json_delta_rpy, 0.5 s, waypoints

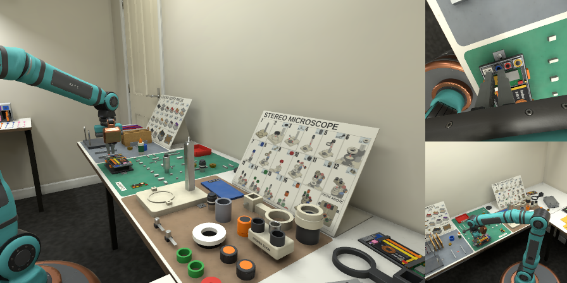R 525 -79 843, 0 0 -100, 67 -74 0, 7. Base. Camera -506 -795 1182, 94 22 -24, 23 -97 0

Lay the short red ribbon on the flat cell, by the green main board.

{"arm": {"position": {"x": 127.9, "y": 103.4, "z": -9.7}, "rotation": {"roll": 0.1, "pitch": 0.1, "yaw": -10.9}, "grip": 0.16}, "base": {"forward": 0.0, "left": 0.1, "turn_left": 0.0}}
